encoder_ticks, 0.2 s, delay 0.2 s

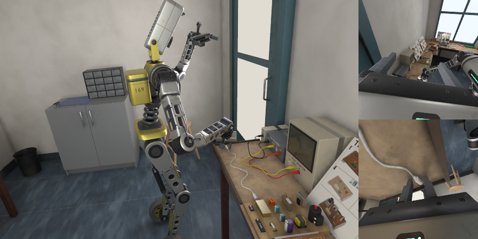R joints -2 36 -22 109 50 -67 -36, 369 -177 16, 23 43 -87, -88 48 0, 28. L joints 63 39 -13 110 -64 73 -24, 390 101 588, 10 -99 -12, -98 -8 -16, 110. Torso joints 458. Base. Camera -144 -1227 666, 21 90 -37, 96 -26 -9
2029,2461,1803,3287,2611,1281,1633,28,2764,2489,1903,3303,1325,2877,1770,110,458,0,0,2048

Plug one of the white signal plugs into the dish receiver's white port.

2030,2460,1801,3288,2608,1280,1637,0,2764,2489,1903,3303,1325,2877,1770,110,458,0,0,2048
